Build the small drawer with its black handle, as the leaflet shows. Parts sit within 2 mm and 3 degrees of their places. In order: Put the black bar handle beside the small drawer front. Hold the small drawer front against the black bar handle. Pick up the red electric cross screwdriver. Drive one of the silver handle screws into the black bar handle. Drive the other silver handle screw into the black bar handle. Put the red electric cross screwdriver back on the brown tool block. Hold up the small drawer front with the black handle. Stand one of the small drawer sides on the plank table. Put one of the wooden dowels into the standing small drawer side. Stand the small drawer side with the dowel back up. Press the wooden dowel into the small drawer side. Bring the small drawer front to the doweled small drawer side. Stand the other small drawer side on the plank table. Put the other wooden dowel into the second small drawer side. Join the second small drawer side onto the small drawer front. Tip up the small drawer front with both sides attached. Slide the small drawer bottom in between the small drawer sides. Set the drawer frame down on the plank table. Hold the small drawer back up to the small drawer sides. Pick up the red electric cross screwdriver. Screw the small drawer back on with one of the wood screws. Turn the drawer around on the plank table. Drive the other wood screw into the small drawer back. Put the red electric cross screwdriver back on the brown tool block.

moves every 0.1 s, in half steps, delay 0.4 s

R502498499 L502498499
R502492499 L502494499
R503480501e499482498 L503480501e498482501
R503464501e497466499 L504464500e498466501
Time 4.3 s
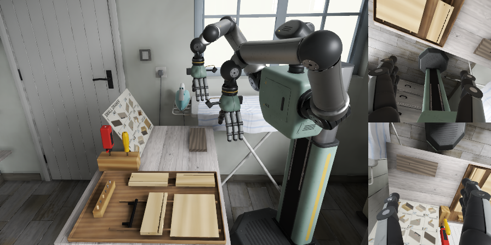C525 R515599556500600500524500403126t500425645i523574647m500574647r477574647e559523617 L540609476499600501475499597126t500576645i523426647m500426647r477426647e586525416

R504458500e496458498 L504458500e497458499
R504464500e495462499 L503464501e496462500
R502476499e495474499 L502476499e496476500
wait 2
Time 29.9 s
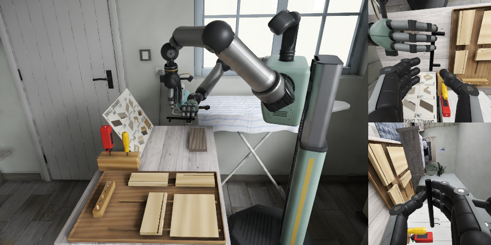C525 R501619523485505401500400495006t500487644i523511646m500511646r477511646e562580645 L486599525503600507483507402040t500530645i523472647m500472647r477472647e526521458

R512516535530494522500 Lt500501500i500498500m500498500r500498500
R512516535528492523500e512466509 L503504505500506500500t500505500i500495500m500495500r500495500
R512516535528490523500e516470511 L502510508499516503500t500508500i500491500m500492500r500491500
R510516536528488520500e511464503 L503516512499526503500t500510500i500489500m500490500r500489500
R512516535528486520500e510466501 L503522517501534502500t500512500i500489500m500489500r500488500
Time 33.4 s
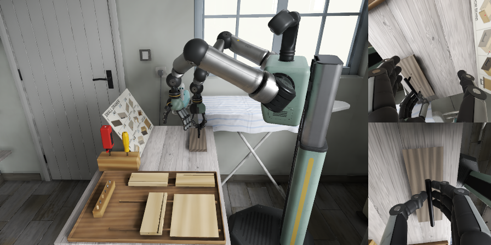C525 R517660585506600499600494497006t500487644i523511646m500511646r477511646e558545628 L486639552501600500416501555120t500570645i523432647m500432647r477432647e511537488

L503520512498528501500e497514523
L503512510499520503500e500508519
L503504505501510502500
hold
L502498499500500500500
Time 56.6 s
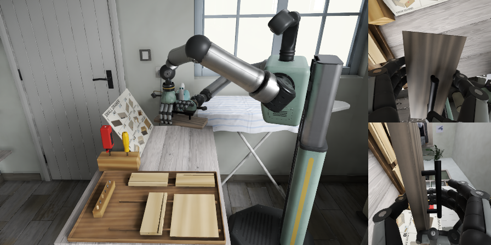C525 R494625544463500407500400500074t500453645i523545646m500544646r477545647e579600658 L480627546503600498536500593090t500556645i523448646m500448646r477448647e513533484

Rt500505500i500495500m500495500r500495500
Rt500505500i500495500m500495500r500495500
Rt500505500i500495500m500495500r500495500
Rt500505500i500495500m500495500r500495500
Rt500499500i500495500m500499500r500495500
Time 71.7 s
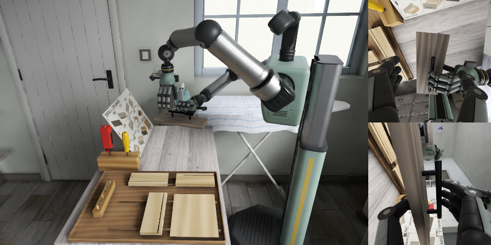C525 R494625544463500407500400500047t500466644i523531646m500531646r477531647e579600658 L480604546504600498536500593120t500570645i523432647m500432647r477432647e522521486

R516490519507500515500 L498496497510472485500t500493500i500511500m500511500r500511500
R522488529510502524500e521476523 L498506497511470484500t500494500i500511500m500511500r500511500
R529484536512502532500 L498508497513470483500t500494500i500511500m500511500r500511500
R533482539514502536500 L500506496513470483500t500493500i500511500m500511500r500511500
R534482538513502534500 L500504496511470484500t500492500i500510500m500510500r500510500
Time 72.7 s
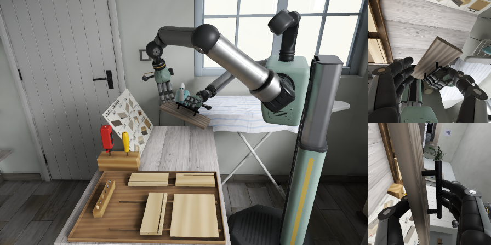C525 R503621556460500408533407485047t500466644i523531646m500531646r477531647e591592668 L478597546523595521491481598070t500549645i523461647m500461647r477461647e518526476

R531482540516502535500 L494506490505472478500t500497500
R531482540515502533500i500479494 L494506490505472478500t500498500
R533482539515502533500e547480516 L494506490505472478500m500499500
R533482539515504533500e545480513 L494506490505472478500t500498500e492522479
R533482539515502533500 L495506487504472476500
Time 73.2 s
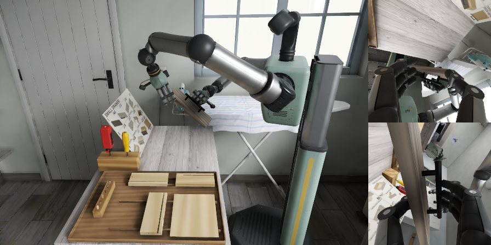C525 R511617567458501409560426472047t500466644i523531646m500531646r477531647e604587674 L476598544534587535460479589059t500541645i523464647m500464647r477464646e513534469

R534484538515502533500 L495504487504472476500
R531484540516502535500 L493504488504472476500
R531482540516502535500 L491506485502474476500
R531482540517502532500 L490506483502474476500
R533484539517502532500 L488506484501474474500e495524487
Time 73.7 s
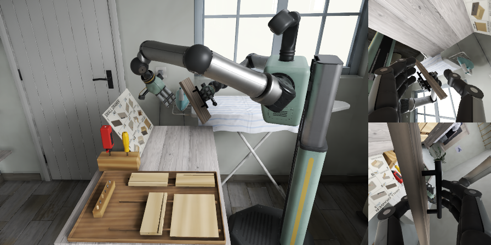C525 R520612579455501410579453460047t500466644i523531646m500531646r477531647e619583678 L474600542541577549434488574058t500539645i523463647m500463647r477463647e511542462

R533482539518502534500 L489506481502476473500e496520489
R533482539517502532500 L489504481502476473500
R533484539517502532500 L489506481501474474500
R533484539518502534500 L489506481501476474500
R533482539518502534500 L489506481501476471500
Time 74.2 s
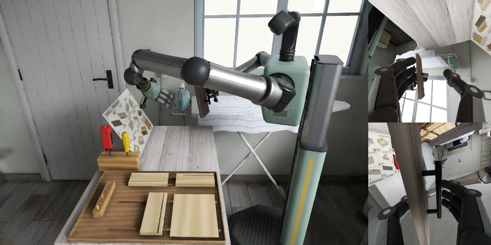C525 R528609590453501412588487453047t500466644i523531646m500531646r477531647e635580678 L470602538544566561416505554058t500539645i523463647m500463647r477463647e510549457

R533482539517502532500 L489504481501476471500e499528482
R531484540517504532500 L487506478500476472500
R533484539518502534500 L487504475500478472500
R533482539520502533500 L486504473501478471500
R531482540519502531500 L485506474501478471500
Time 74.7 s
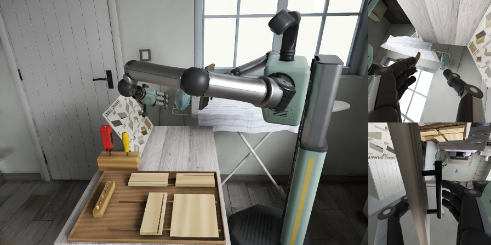C525 R537605601451501413585523452047t500466644i523531646m500531646r477531647e651580676 L466603533544553572410529534058t500539645i523463647m500463647r477463647e509558451

R533482539519502531500 L484506473500480469500e500518493
R533484539519502531500 L485506472500480469500
R529484536518502529500e532508483 L488504472501482474500
R518490522511502519500 L494502483500488484500
L499500494
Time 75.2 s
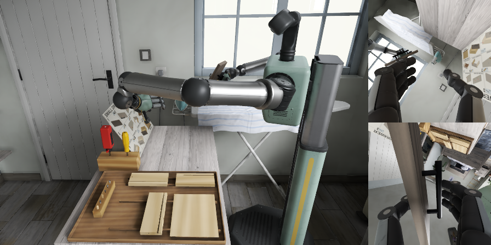C525 R544601612449501414573552456047t500466644i523531646m500531646r477531647e662580672 L462604527542542581416551517058t500539645i523463647m500463647r477463647e509563448

hold
hold
hold
R516492516508502514500 L497500488502492487500e501512495
R530484534516502527500 L488504477501482474500e502524485
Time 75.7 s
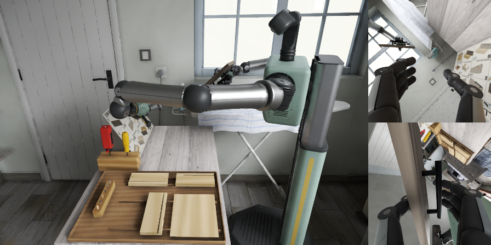C525 R550598619447501415560571463047t500466644i523531646m500531646r477531647e670581669 L458605522538534586426566507058t500539645i523463647m500463647r477463647e509567446

R534482538520502533500 L486506469500480469500
R534482538521502532500 L485504467500480469500
R531484540520502530500 L485506467501482467500e504520488
R531484540521502532500 L486506464501482467500e504518491
R533484539521502532500 L486504462502482468500e502518496
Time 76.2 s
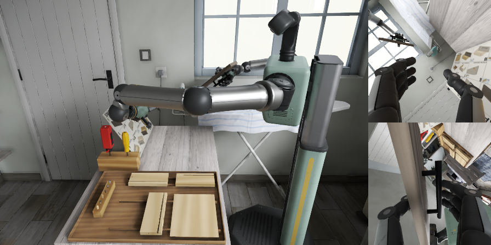C525 R554596624446500416550581468047t500466644i523531646m500531646r477531647e676582665 L456606519535529589434575501058t500539645i523463647m500463647r477463647e510571443

R534482540519502531500 L484504461502482468500e503518493
R533482539519502531500 L485506460502482468500e504518491
R530484538520502530500t500536487 L486506462502482468500e501518495
R525486529517502525500 L485506463501484467500e502514496
R518490522512502516500 L484506461501484467500e504514491
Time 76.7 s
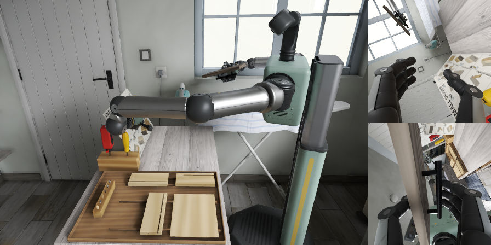C525 R562593636444501417523596486047t500466644i523531646m500531646r477531647e683581660 L451608509527519594461592493058t500539645i523463647m500463647r477463647e511576440

R511492510505500509500 L487504459502482468500
R504496502502500503500 L488504456504482467500
L488506456504484467500
L488506453505486469500e507512491
L490506452505486469500e505512490
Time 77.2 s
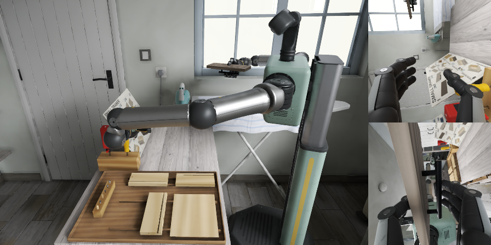C525 R569590644442501419501600500047t500466644i523531646m500531646r477531647e686579658 L446609499516511598493599490058t500539645i523463647m500463647r477463647e513580437

L491504450505484466500e504512495
L489504451505484466500e502512496
L487504452504486467500e508510490
L490504452505486469500
R503498498 L492506449506484468500
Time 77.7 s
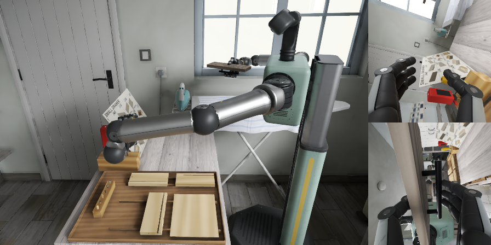C525 R569590644442501419500600501047t500466644i523531646m500531646r477531647e686579658 L442611486503504600526596496058t500539645i523463647m500463647r477463647e515583435

L491506447508484467500
L493504446508486467500e507510491
L496504446506486468500
L495504442508486467500
L495506442508486467500
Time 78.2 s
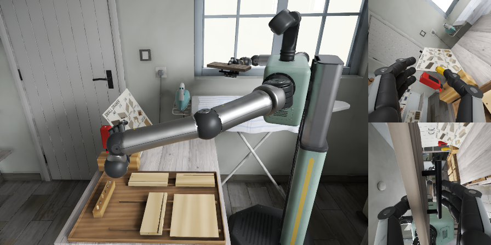C525 R569589644442501419500600501047t500466644i523531646m500531646r477531647e686579658 L438613472489499599555583507058t500539645i523463647m500463647r477463647e516586433

L497506444508486467500e507508489
L497504444509486469500e510510489
L497504441509486469500
L499504440511486468500e508508490
L501506439511486468500e515508482
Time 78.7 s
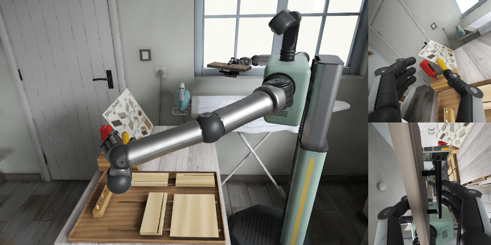C525 R569590644442501419500600501047t500466644i523531646m500531646r477531647e686579658 L436615457476497597577561520058t500539645i523463647m500463647r477463647e518587430

L501506436511484468500e517508485
L504506437514484468500e515510486
L504504437514486468500e516508484
L502506441512486469500e517506482
L501504451509488476500e512504488
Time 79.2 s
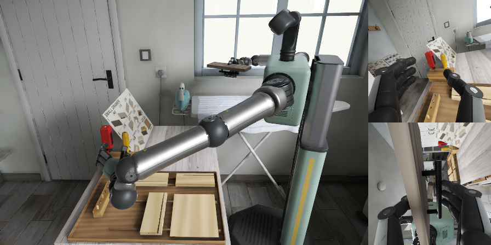C525 R569590644442501419500600501047t500466644i523531646m500531646r477531647e686580658 L434617440463497593588532536058t500539645i523463647m500463647r477463647e522590426

L503502466508492481500e508504493
L503500482
hold
hold
hold
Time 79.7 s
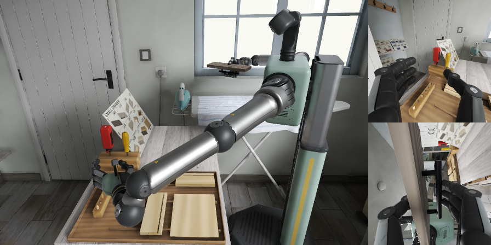C525 R569589644442501419500600501047t500466644i523531646m500531646r477531647e686579658 L434619424452499588588504548058t500539645i523463647m500463647r477463647e526591422

hold
hold
hold
L501496502
hold
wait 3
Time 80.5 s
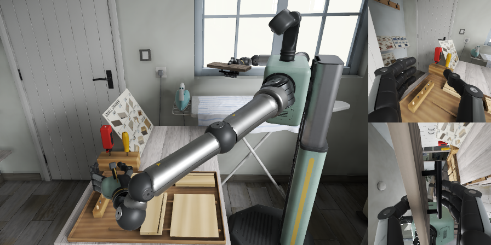C525 R569589644442501419500600501047t500466644i523531646m500531646r477531647e686579658 L434619423451499587587501549058t500539645i523463647m500463647r477463647e526591422

hold
B498502496
B494508486
B489517472
B484525458
B480532447
B477537439
B475542432
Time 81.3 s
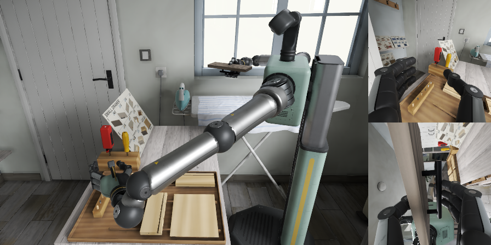C525 R573590644440501420501600500047t500466644i523531646m500531646r477531647e693579651 L432618427454499589589501546058t500539645i523463647m500463647r477463647e522591422

B474544428
B474544428
B474543429
B476540434
B479534443
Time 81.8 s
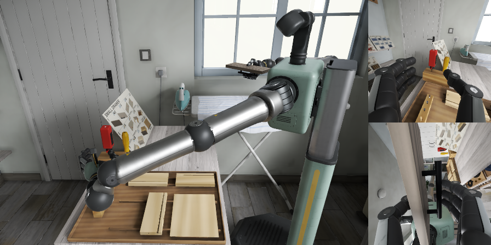C525 R603590629423501436500600501047t500466644i523531646m500531646r477531647e723579607 L417618450475499597597501525058t500539645i523463647m500463647r477463647e502591426

B482528453
B487520465
B492512478
hold
hold
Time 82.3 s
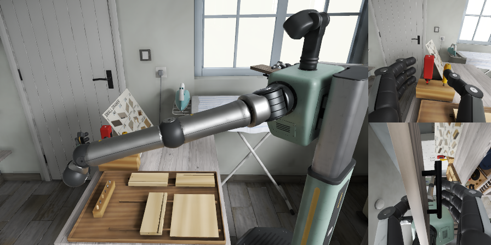C525 R630589606410501457501600501047t500466644i523531646m500531646r477531647e741579559 L406619478500499600600501500058t500539645i523463647m500463647r477463647e484591434

hold
hold
hold
hold
hold
